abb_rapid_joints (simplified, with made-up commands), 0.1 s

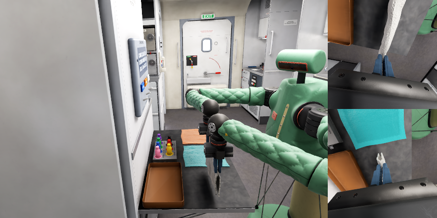R joints 91 14 -82 111 -87 97 8, 584 167 167, 0 0 -100, -100 1 0, 4. L joints 92 74 -83 127 96 -97 -37, 591 382 167, 0 0 -100, -100 1 0, 5. Torso joints 575. Base. Camera 776 1135 694, 4 -95 -31, -100 -2 -5
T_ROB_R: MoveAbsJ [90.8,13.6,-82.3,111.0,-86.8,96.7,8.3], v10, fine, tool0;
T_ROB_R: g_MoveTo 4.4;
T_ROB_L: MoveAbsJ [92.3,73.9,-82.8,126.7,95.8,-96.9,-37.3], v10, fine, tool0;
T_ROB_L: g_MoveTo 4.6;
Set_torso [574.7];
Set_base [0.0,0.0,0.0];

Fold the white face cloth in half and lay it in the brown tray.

T_ROB_R: MoveAbsJ [90.8,13.6,-82.2,111.0,-86.8,96.8,8.3], v10, fine, tool0;
T_ROB_R: g_MoveTo 2.0;
T_ROB_L: MoveAbsJ [92.2,73.9,-82.8,126.6,95.7,-96.9,-37.4], v10, fine, tool0;
T_ROB_L: g_MoveTo 3.6;
